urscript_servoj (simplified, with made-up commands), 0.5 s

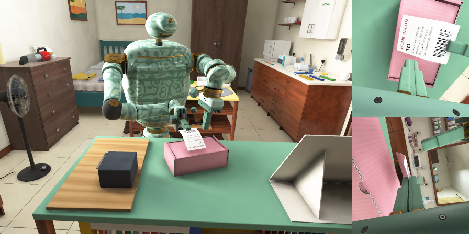R joints 73 14 -99 111 20 -127 50, 542 -11 935, 100 -4 -9, 9 0 100, 0. L joints 97 4 -71 52 122 -120 -5, 618 29 974, -1 -13 -99, -100 4 0, 0. Torso joints 261. Base. Camera 1306 -354 1325, -87 33 -37, 35 94 1
right: servoj([1.2670, 0.2493, -1.7216, 1.9329, 0.3410, -2.2105, 0.8711])
right: rq_move(255)
left: servoj([1.6935, 0.0766, -1.2372, 0.9103, 2.1247, -2.0932, -0.0878])
left: rq_move(255)
set_torso([0.261])
set_base([0.000, 0.000, 0.0000])

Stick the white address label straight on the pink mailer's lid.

right: servoj([1.2588, 0.2500, -1.7322, 1.9144, 0.3275, -2.1887, 0.8733])
right: rq_move(251)
left: servoj([1.6847, 0.0274, -1.2551, 0.8599, 2.0714, -2.0704, -0.0987])
set_base([0.000, 0.000, 0.0003])
